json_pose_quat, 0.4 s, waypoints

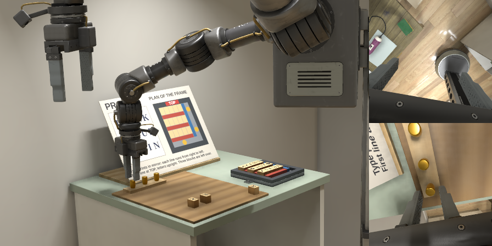R 640 -276 60, 1 0 -100, -85 52 -1, 31. L 461 470 456, 0 0 -100, 0 -100 0, 110. Camera -31 1496 621, 26 -94 -21, -97 -26 -4
{"right": {"position": [0.640, -0.276, 0.060], "rotation": [0.004, -0.488, 0.873, -0.003], "gripper": 0.031}, "left": {"position": [0.461, 0.470, 0.456], "rotation": [0.000, 1.000, 0.000, 0.000], "gripper": 0.110}}

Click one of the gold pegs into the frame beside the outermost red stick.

{"right": {"position": [0.640, -0.276, 0.047], "rotation": [0.004, -0.487, 0.873, -0.003]}, "left": {"position": [0.461, 0.469, 0.456]}}
